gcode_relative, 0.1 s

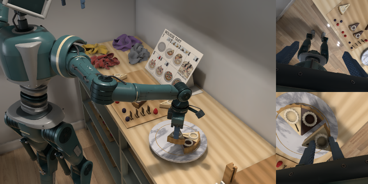R 70 -702 144, -1 0 -100, -98 -19 1, 35. L 352 -19 520, 0 0 -100, 0 -100 0, 110. Base. Camera -751 -914 928, 74 36 -57, 43 -90 0

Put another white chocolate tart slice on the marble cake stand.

T1 G91 G1 X-0.7 Y-0.4 Z-1.7 A0.0 B0.0 C0.0 S34.0
